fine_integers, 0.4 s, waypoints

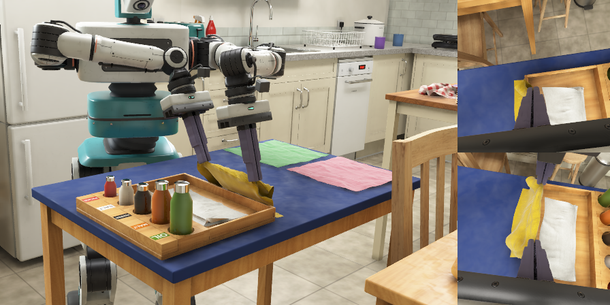R 498 113 103, 43 21 -88, 44 -90 0, 2. L 656 191 101, 26 13 -96, 44 -90 0, 1. Base. Camera 1789 -234 480, -92 29 -26, 29 96 3
49783,11294,10293,-28622,-6608,-7343,166,65637,19099,10103,-29605,-6885,-4418,119,0,0,0

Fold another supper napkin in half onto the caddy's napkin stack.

50211,8277,9244,-28650,-6603,-7315,93,66075,16088,9091,-29615,-6873,-4448,0,-4,4,-2
